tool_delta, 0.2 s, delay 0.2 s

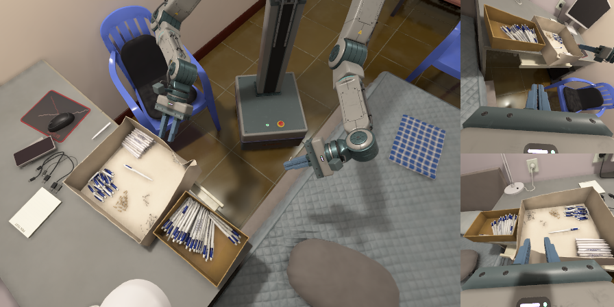R -217 675 361, -32 58 -75, -88 12 47, 28. L 175 683 258, -82 57 -5, -38 -47 80, 2. Camera 850, -1 92 40, 100 1 0

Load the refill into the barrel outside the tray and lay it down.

R528610522480503504500 L501508480501501542498
